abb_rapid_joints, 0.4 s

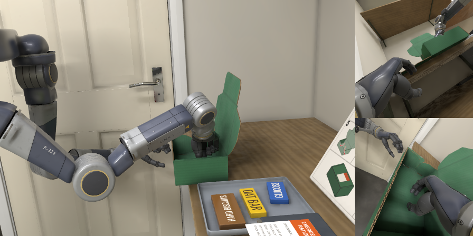R joints -16 52 -4 57 36 -87 -56, 565 68 838, 2 4 -100, 18 98 5, 28, tips 16 25 124, 24 69 125, 6 69 125, -10 40 66, -21 39 59. L joints 85 1 -34 69 109 -84 -113, 451 312 770, 84 -40 -37, -33 17 -93, 50, tips 15 -14 125, 24 -79 125, 7 -79 125, -10 -40 66, -21 -39 60. Torso joints 505. Base. Camera 472 -860 1247, 3 96 -27, 100 -5 -6
T_ROB_R: MoveAbsJ [-16.1,51.8,-3.8,57.0,36.5,-86.5,-55.7], vmax, fine, tool0;
T_ROB_R: g_MoveTo 28.5;
T_ROB_R: Set_thumb [15.6,25.1,124.2];
T_ROB_R: Set_index [23.6,68.6,125.2];
T_ROB_R: Set_middle [6.4,68.6,125.1];
T_ROB_R: Set_ring [-9.7,39.9,65.7];
T_ROB_R: Set_little [-21.0,39.1,59.5];
T_ROB_L: MoveAbsJ [85.4,1.1,-34.0,69.2,109.2,-83.6,-112.9], vmax, fine, tool0;
T_ROB_L: g_MoveTo 49.8;
T_ROB_L: Set_thumb [14.9,-14.4,124.6];
T_ROB_L: Set_index [24.2,-78.9,124.9];
T_ROB_L: Set_middle [6.7,-79.4,125.2];
T_ROB_L: Set_ring [-9.5,-40.3,66.1];
T_ROB_L: Set_little [-21.4,-38.9,59.7];
Set_torso [505.1];
Set_base [0.0,0.0,0.0];

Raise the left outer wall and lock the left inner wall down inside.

T_ROB_R: MoveAbsJ [-16.1,50.2,-3.3,55.5,37.1,-84.6,-57.6], vmax, fine, tool0;
T_ROB_R: g_MoveTo 31.3;
T_ROB_R: Set_thumb [13.1,22.6,125.2];
T_ROB_R: Set_index [24.4,68.3,125.2];
T_ROB_R: Set_middle [6.9,69.0,125.1];
T_ROB_R: Set_ring [-9.7,39.9,65.8];
T_ROB_R: Set_little [-20.8,39.1,59.5];
T_ROB_L: MoveAbsJ [84.1,2.0,-34.9,68.1,110.6,-81.7,-113.6], vmax, fine, tool0;
T_ROB_L: g_MoveTo 49.7;
T_ROB_L: Set_thumb [15.0,-14.5,124.6];
T_ROB_L: Set_index [24.2,-79.0,124.9];
T_ROB_L: Set_ring [-9.6,-40.3,66.2];
T_ROB_L: Set_little [-21.1,-39.6,59.9];
Set_torso [503.9];
Set_base [0.2,-0.1,0.0];
